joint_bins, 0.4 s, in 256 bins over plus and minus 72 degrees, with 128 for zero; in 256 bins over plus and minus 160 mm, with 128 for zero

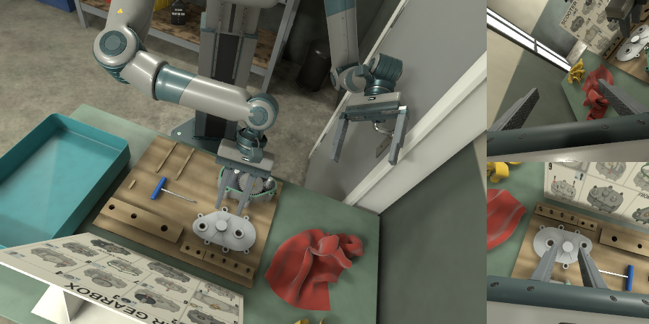R joints 62 9 -77 84 -145 93 82, 703 -8 105, 42 -15 -90, -24 -97 5, 44. L joints 8 27 4 128 38 -63 132, 643 289 268, 88 -32 -36, -48 -55 -68, 128. Torso joints 815. Base. Camera 1041 -103 757, -58 17 -79, 4 98 18

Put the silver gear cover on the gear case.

131 127 117 120 131 120 140 87 128 128 128 128 128 128 128 255 128 128 128 128
